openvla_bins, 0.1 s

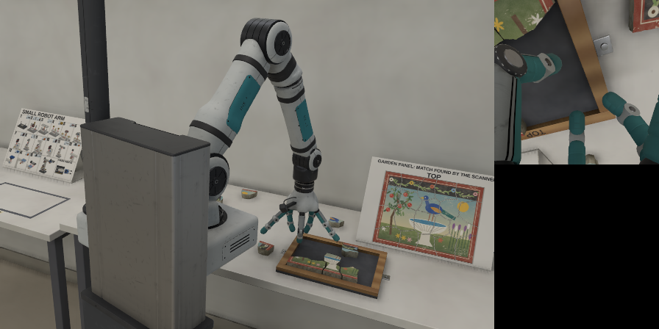R 166 216 1426, -5 94 34, 11 -34 94, 56, tips 0 -36 147, 113 -37 129, 21 29 147, -21 30 147, -112 -36 130. Base. Camera 746, 5 -94 -33

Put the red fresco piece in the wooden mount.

119 128 128 126 152 136 92 128 128 128 128 128 128 128 128 128 128 128 128 128 128 128 128 128 128
